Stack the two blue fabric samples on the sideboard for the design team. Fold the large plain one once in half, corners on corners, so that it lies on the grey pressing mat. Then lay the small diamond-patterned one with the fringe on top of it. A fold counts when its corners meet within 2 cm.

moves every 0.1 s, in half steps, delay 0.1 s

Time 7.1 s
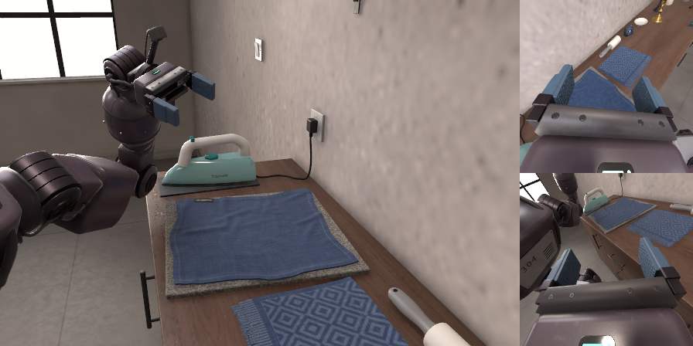C523 R446579309524506597597507476094e390649253 L471550441582530451443529423094e419613502

hold
R498490502e494486489 L498492502
R495472503498500498500e480458474 L493476505498500498500e499484504
R491452502497500495500e467428469 L489458506499500496500e499466508
R491442502e460414474 L489446504498500498500e500450510
R496442501e461412479 L496442501e506440513
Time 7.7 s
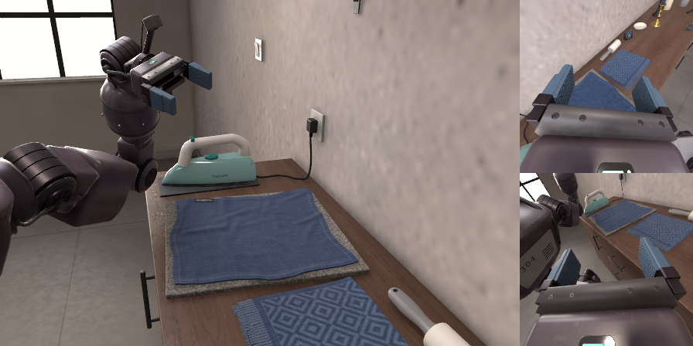C523 R445568310524507597597505476094e385636248 L469540442582527450444529423094e420606504

R502452498e464424487 L502452498e508446510
R505460497e466432496 L504458499e507452507
R504466499e465436500 L504462499e507456505
R505472497502500502500e463438501 L507468497502500502500e508460503
R507490495e461450503 L509484494e506474499
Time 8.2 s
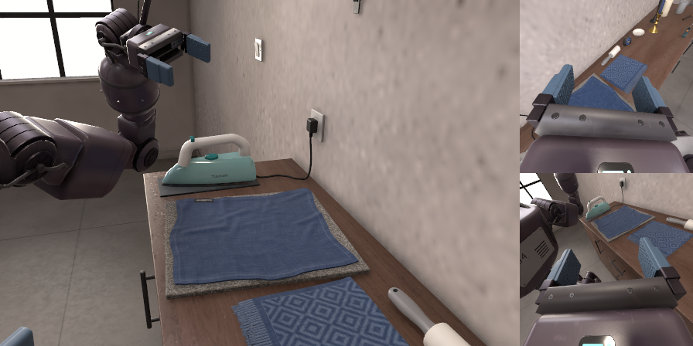C523 R446558310523507597597506476094e376617246 L470530442582529450443529423094e422593506

R507504495502502502500e474474497 L509498494502500502500e507490495
R505508497502502502500e489494496 L507504497e507500495
hold
R500494500
hold
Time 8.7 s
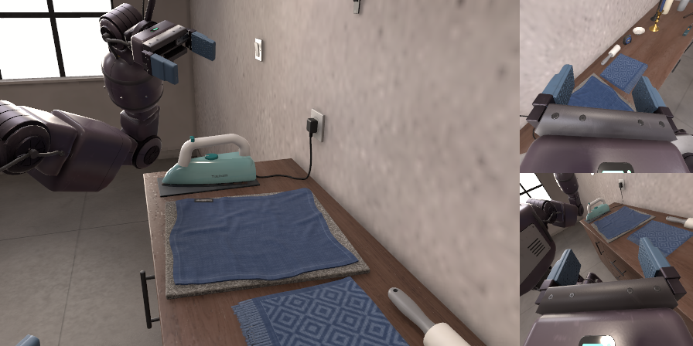C523 R447559309524506597597508476094e373614246 L471530441582530451443529423094e423592505

L502502500500498502497
L518518499499492506500
L535534498498486510490
L553552500497480516500
L567568498496474520489
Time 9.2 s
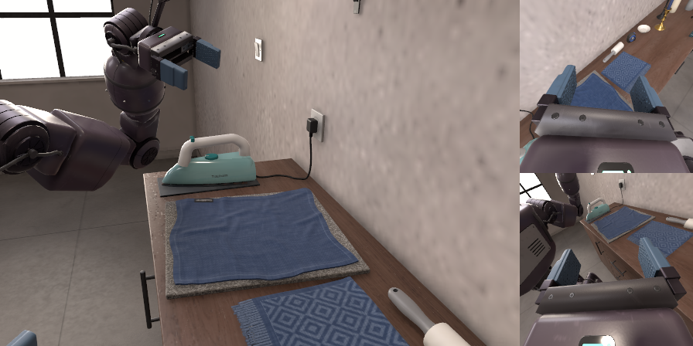C523 R446559309524506597597507476094e373614246 L478537441584535458448524418084e421592505

L574576497494472521500
L576578498494470521493
L576578498496470522500
L576578498496470522493
L576578498494470521500
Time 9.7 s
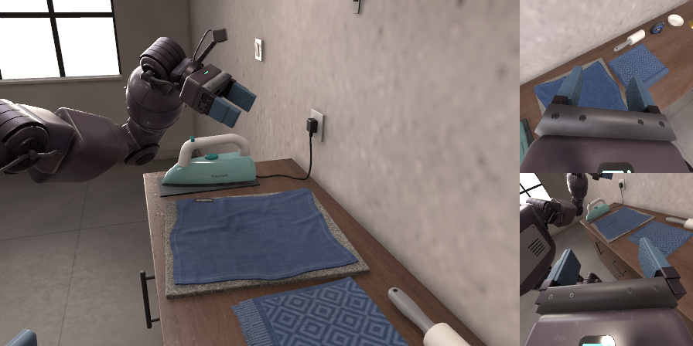C523 R447559309524506597597507475094e373614246 L500559440583551480470511405062e423590506

L576578498494470521492
L574578495496470522500
L574578495496470524493
L574578497494470523500
L574578497494470521493
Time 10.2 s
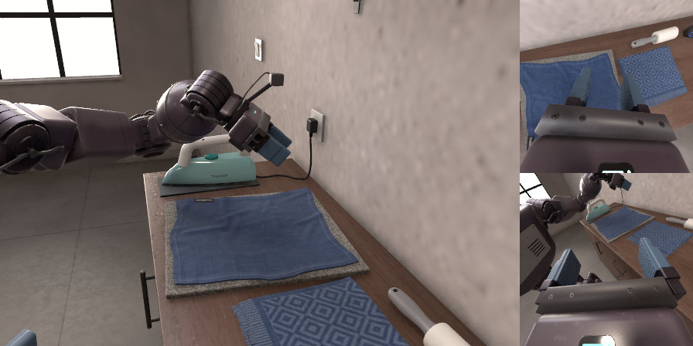C523 R447559309524506597597507475094e373614246 L517578439575566497493503400047e434584503

L574576495494472519500
L570572495495476517497
L560568495497482514500
L550562493498488510500
L545556490
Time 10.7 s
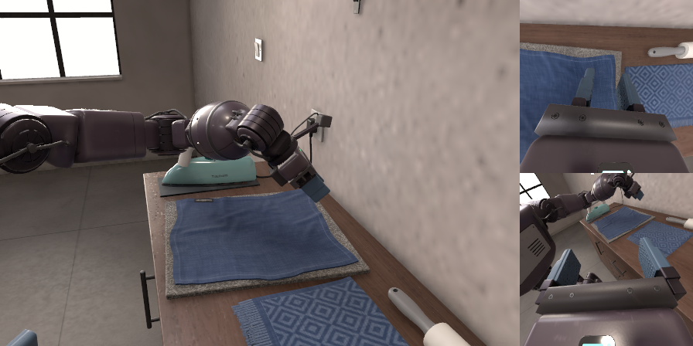C523 R447559309524506597597507475094e373614246 L534597438565576508512500401037e446583495

L543556490498498502500
L543556490
L541556489500500500500
L541556489
L538554491
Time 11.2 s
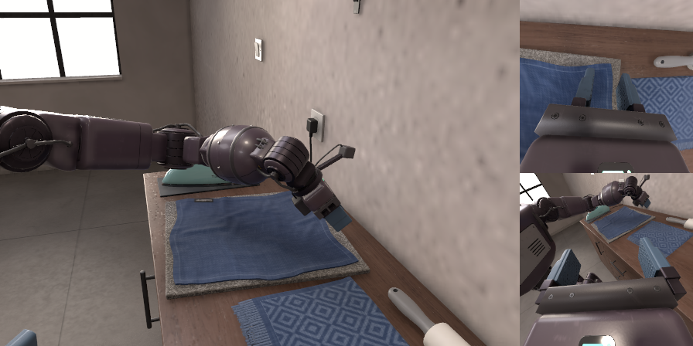C523 R447559309524506597597507475094e373614246 L545612435564576508513500401037e452590488

L532544494
L521530494500502500500
L509514496
hold
hold
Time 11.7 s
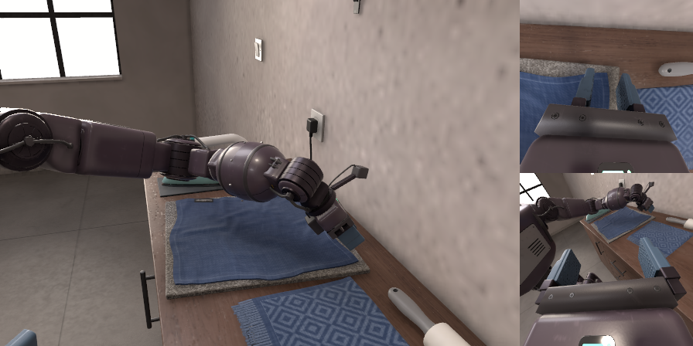C523 R446559309524506597597507475094e373614246 L550619434564577508512500401037e454594485

hold
L502500502
L504504503
L505508505
L506510503
L508510503
L508508503
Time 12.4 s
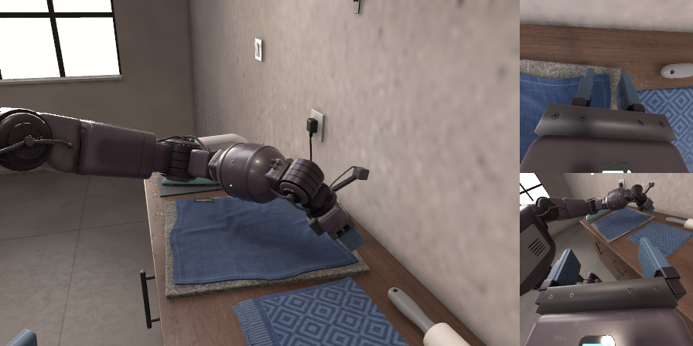C523 R447559309524506597597507476094e373614246 L551620434564577508512500401037e454594484

L505510505
L504510503
L502512502500498500500
L504510503
L504512503
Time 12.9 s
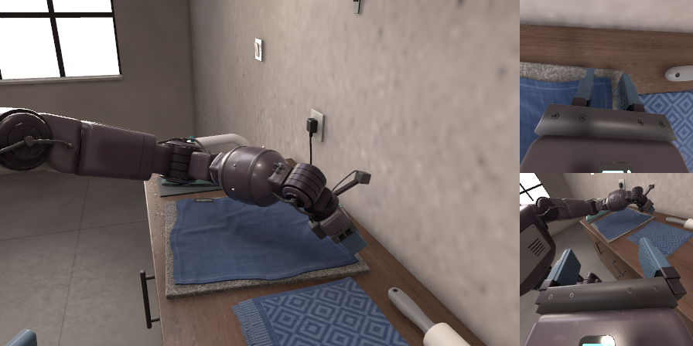C523 R447559309524506597597507476094e373614246 L552623435564577508513500401037e454595484

L502510500
L500512500
L500512500
L500512500
L500512500
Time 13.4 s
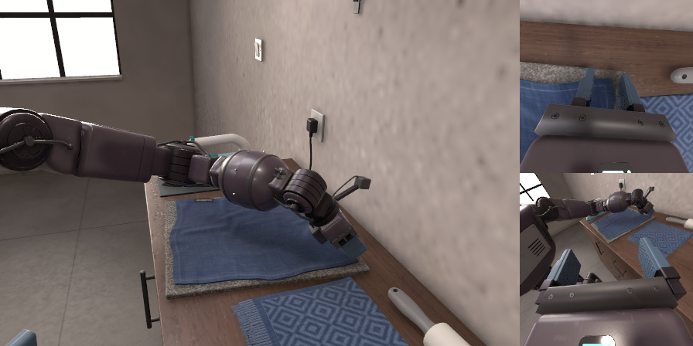C523 R447559309524506597597507476094e373614246 L553626436564577508513500401037e454597483

L500512500
L500512500
L500512500
L500512500
L500512500
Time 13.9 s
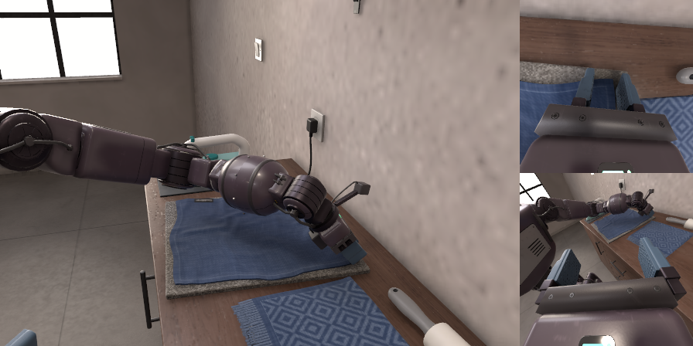C523 R447559309524506597597507476094e373614246 L553629436564576508513500401037e453598483

L500512502502500500490
L500500500500500500490
L500500500498500500490
hold
L500500500500500500490
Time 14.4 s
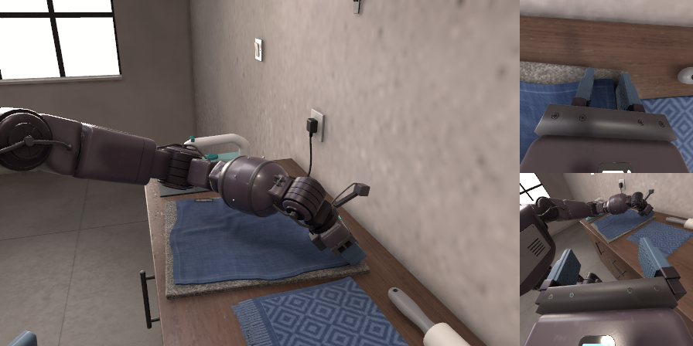C523 R447559309524506597597508476094e373614246 L553629436564576508513500401029e453598483

L500502498500500502496
hold
L500500500500500500490
L502502502
L501502504500500500493
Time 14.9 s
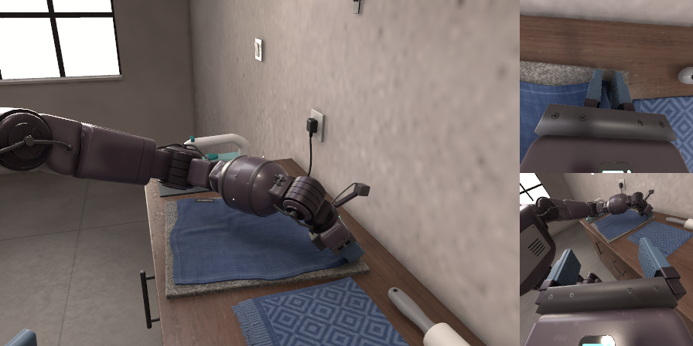C523 R446559309524506597597507476094e373614246 L552629436564576508513500401014e453598483

L499502506500500500493
L499502506
L499500506
L499500506
hold
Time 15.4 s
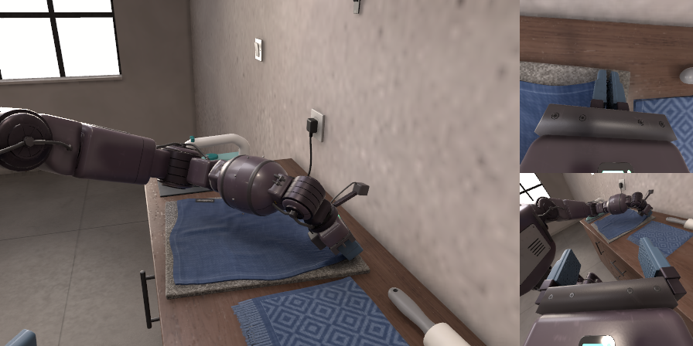C523 R446559309524506597597507476094e373614246 L552629437564576508513500401005e452598484

hold
L502502502
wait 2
L499484508
L497468514
L496456522
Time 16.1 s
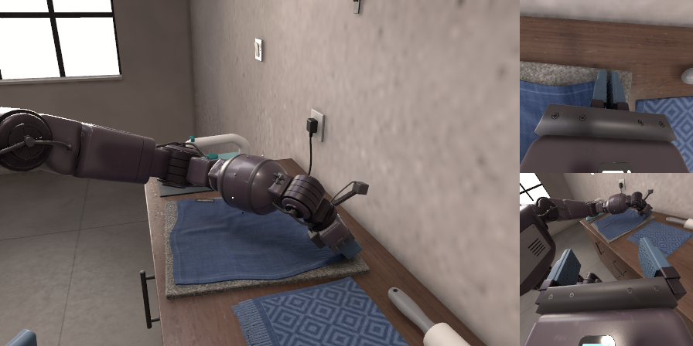C523 R447559309524506597597508476094e373614246 L552627438564576509513500401005e452596485

L493454527500498500500
L489450547500494500500
L484448562500492500500
L482448576500490500500
L480452584500488500500
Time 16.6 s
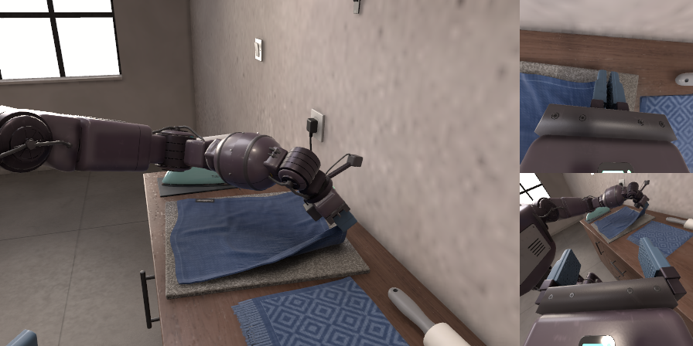C523 R446559309524506597597507476094e373614246 L549615450564576511517500402005e447586493

L479464592500488500500
L478478596500490500500
L478488598500490500500
L478496598500488500500
L479510590500488500500
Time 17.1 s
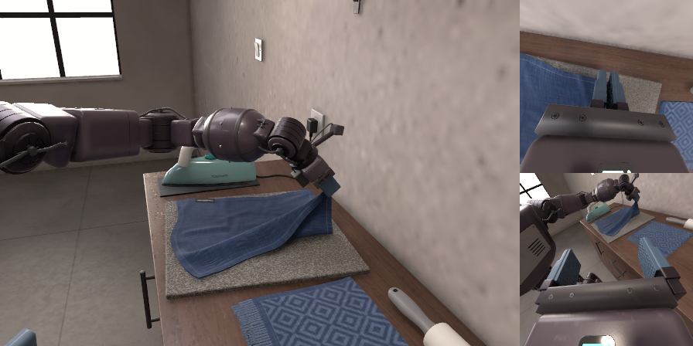C523 R446559309524506597597507476094e373614246 L543607477562576518528500404005e435581503

L481522582500490500500
L482530576502492500500
L482532574500492500500
L485534570500492500500
L486534565500492500500
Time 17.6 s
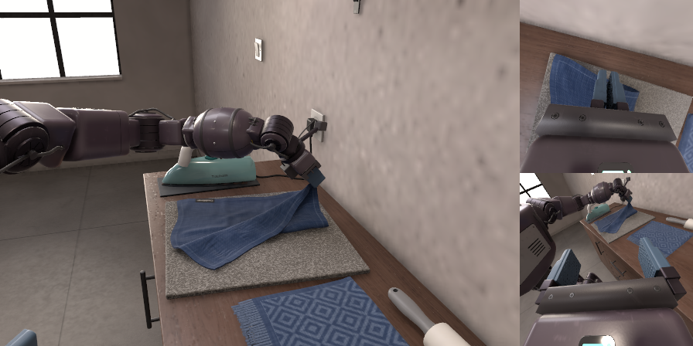C523 R446559309524506597597507476094e373614246 L539614495561576522535499406005e426584506

L488534553
L491530539502496500500
L492532533500496500500
L492532531500496500500
L493532527
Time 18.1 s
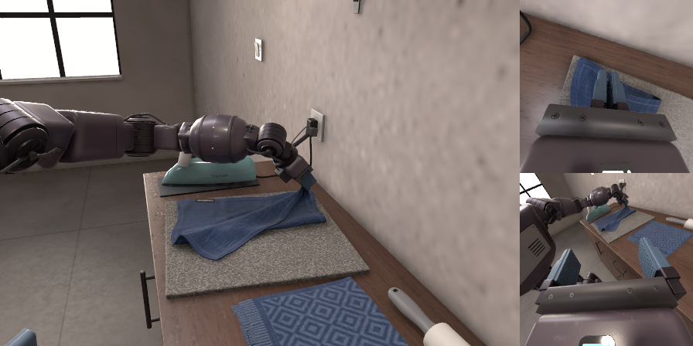C523 R447559309524506597597507476094e373614246 L536622507559577525539499408005e423588506

L494526523500498500500
L495516513500498500500
hold
L500500500
hold
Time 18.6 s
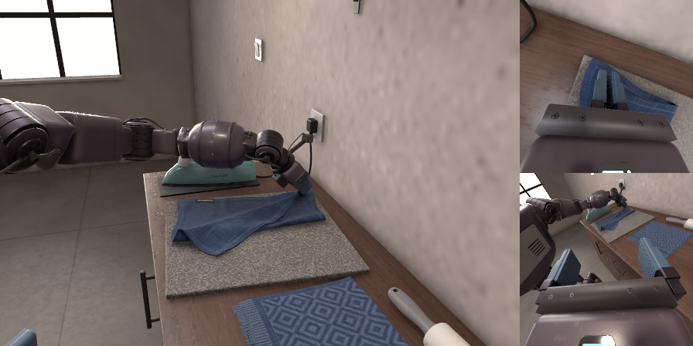C523 R447559309524506597597507476094e373614246 L535627511559577526540499408005e422589506

hold
L500500500500500500514
hold
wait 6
L499500504
L497498514
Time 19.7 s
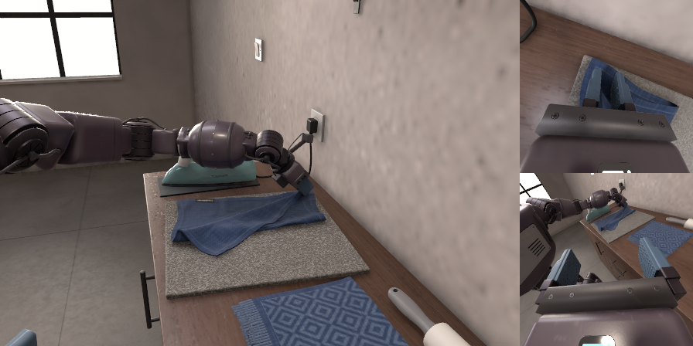C523 R447559309524506597597507476094e373614246 L535627511559577526540499408019e421589506

L496494522
L496482522
L495466513
L492448501
L485440483500500502507
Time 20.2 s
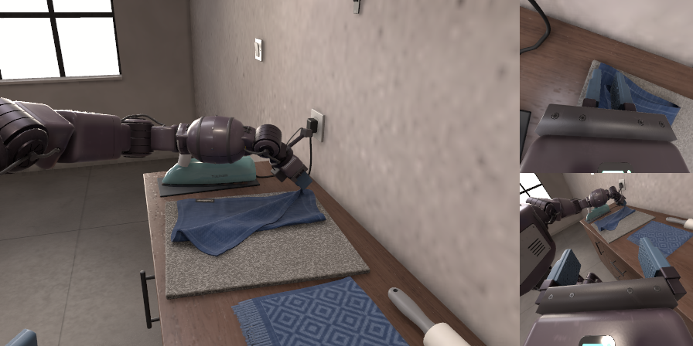C523 R447559309524506597597507476094e373614246 L534622515559577526540500408019e420585508

L472450454499502508500
L460466430495502513514
L451472416493502517500
L447474411493504517505
L444478408493506515500
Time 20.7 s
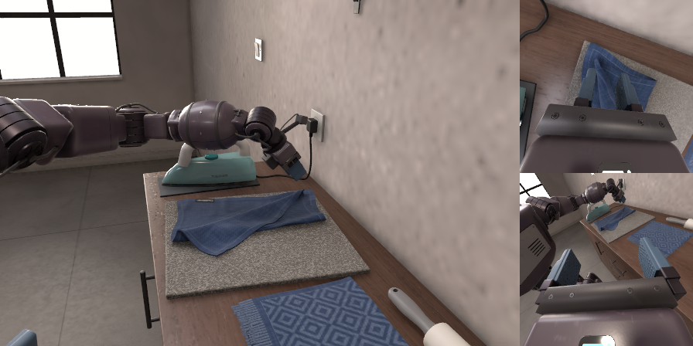C523 R447559309524506597597507476094e373614246 L524610500552583522539500408038e416580511

L441486410495506513500
L437496411496506511500
L435504413496506509500
L434508415497506508500
L434508415497506506500
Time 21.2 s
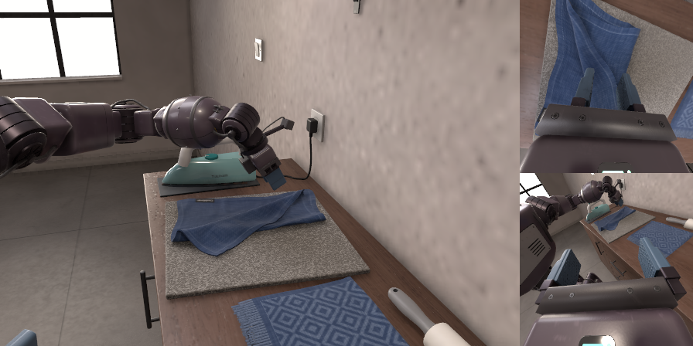C523 R446559309524506597597507476094e373614246 L508608477545588517533501406038e413579512

L433510414497508506500
L433510414497508508500
L436514417497508508500
L444518420497508508500
L454526430496508509500
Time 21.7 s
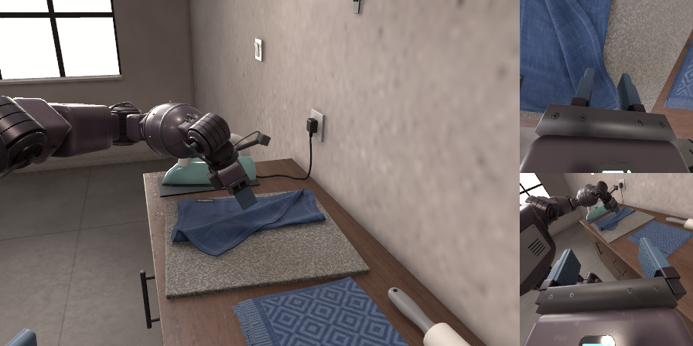C523 R447559309524506597597507476094e373614246 L491611455541590512527501404038e413581511

L464532440498508512500
L469540446498508512500
L473540448496508511500
L477534459496506509500
L483524470499504508500e519498495
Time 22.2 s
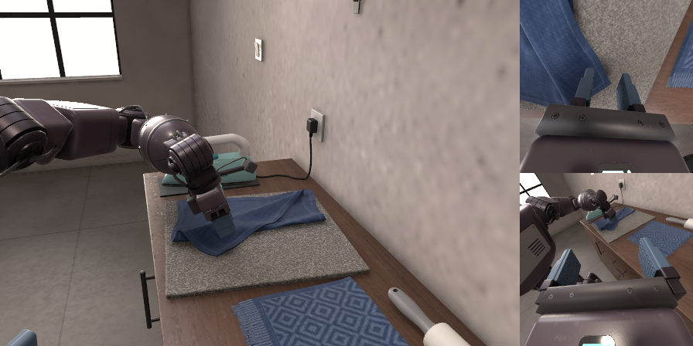C523 R447559309524506597597507475094e373614246 L482619440533594507520501402038e420582509

L491512484
hold
hold
hold
L500504502
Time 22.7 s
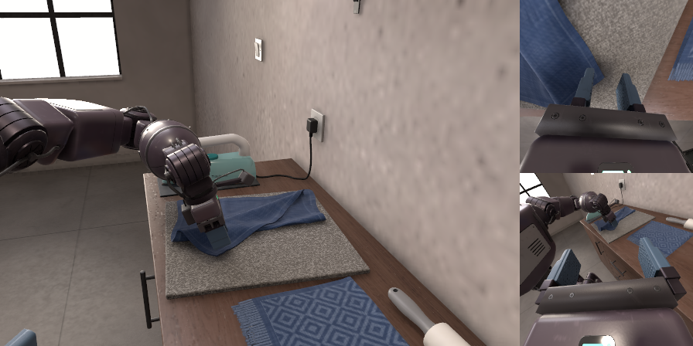C523 R446559309524506597597507475094e373614246 L480622438531595507519501402038e422582509

L499506506498500498500
L497508508
L497510508
L497510506500498498500
L497510506
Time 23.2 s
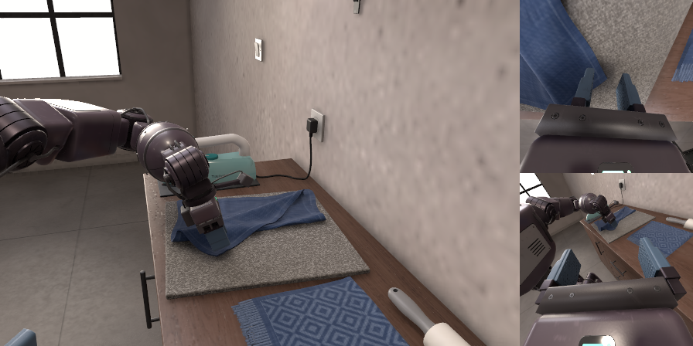C523 R447559309524506597597507476094e373614246 L480624439532595506520500402038e418583509

L495510505
L497510506500500498500
L499512504
L500512502
L500510502
